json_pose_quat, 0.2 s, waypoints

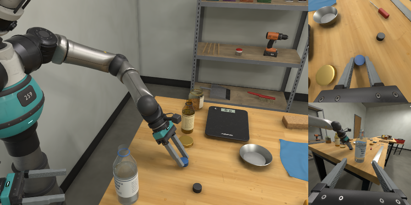R 242 -141 100, 87 48 -12, 48 -88 0, 80. L 537 121 19, 58 -13 -80, -23 -97 0, 33. Camera 618 -540 659, -23 82 -53, 97 26 -1
{"right": {"position": [0.242, -0.141, 0.100], "rotation": [0.164, -0.726, -0.185, -0.641], "gripper": 0.080}, "left": {"position": [0.537, 0.121, 0.019], "rotation": [0.035, 0.942, -0.109, 0.314], "gripper": 0.033}}

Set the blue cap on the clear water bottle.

{"right": {"position": [0.242, -0.141, 0.099]}, "left": {"position": [0.536, 0.121, 0.019], "rotation": [0.037, 0.942, -0.108, 0.315], "gripper": 0.000}}
